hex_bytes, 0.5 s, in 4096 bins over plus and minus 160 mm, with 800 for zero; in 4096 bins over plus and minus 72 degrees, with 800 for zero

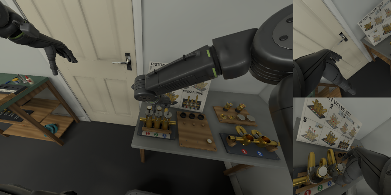R 63 382 332, 0 100 0, 80 0 60, 34, tips 12 7 104, 12 71 105, 5 36 62, -8 34 53, -18 33 49. L -302 177 361, 0 100 0, -15 0 -99, 81, tips 13 10 103, 18 -89 104, 3 -90 105, -11 -90 102, -24 -88 86. Base. Camera 562, 0 68 73, 100 0 0

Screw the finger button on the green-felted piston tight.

7976D07E78017FF7D592F8008008008008008008008008008017FE80C807803812800800800800800800000800800800800800800800800800800800800800800800800800800
